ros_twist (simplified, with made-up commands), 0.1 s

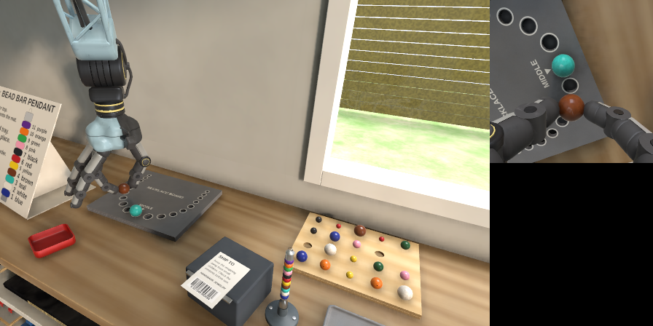R 695 271 98, 0 0 -100, -93 37 0, 23, tips 0 -24 176, 30 111 168, 0 22 179, -30 111 168. Camera 277 -290 480, 79 42 -44, 48 -87 3

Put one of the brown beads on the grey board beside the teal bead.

twist: {linear: {x: 0.005, y: 0.001, z: -0.037}, angular: {x: 0.00, y: 0.00, z: 0.00}}
gripper: {position: 0.008}
thumb: {thumb_x: 0.000, thumb_y: 0.000, thumb_z: 0.000}
index: {index_x: 0.000, index_y: 0.000, index_z: 0.000}
middle: {middle_x: 0.000, middle_y: 0.000, middle_z: 0.000}
ring: {ring_x: 0.000, ring_y: 0.000, ring_z: 0.000}
